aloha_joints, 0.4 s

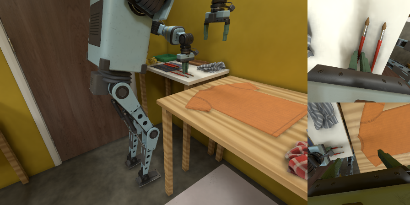R joints -16 131 21 125 111 -58 48, 376 -320 1038, 0 0 -100, 0 -100 0, 110. L joints 84 -6 -101 79 71 -78 -7, 369 -107 815, -1 0 -100, -99 10 1, 9. Torso joints 481. Base. Camera -375 -917 1127, 46 77 -44, 84 -53 -6
[1.474, -0.097, -1.761, 1.382, 1.231, -1.363, -0.121, 0.08, -0.276, 2.278, 0.370, 2.180, 1.939, -1.015, 0.831, 1.00, 0.481, 0.000, 0.000, 0.000]

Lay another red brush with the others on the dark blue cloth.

[1.547, -0.001, -1.732, 1.528, 1.278, -1.405, -0.085, 0.07, -0.277, 2.280, 0.371, 2.180, 1.939, -1.014, 0.832, 1.00, 0.481, 0.000, 0.000, 0.000]
